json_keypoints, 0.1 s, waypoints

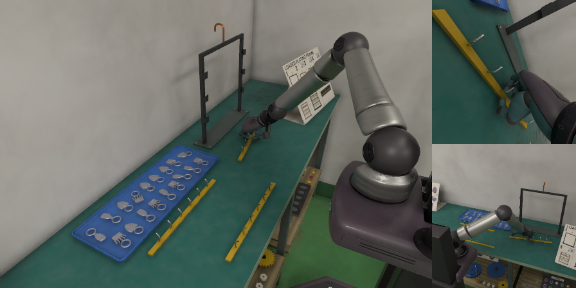R 557 -384 782, 8 -42 -90, 98 18 0, 4, tips 19 33 107, 19 59 108, 7 45 63, -10 43 56, -22 42 51. Base. Camera 148 719 1496, 40 -74 -54, -89 -46 -1
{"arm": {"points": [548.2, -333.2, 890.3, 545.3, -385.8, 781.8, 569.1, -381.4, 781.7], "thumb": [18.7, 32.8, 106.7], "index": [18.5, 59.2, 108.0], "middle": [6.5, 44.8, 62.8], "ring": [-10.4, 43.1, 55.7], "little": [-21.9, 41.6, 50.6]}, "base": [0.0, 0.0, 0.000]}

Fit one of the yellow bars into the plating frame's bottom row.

{"arm": {"points": [549.0, -333.5, 889.2, 547.8, -385.2, 780.5, 567.5, -381.9, 780.5], "thumb": [19.7, 49.0, 97.4], "index": [21.5, 43.3, 98.1], "middle": [6.5, 44.9, 62.8], "ring": [-10.7, 43.4, 55.5], "little": [-21.3, 41.2, 51.3]}, "base": [-0.2, 0.2, 0.000]}
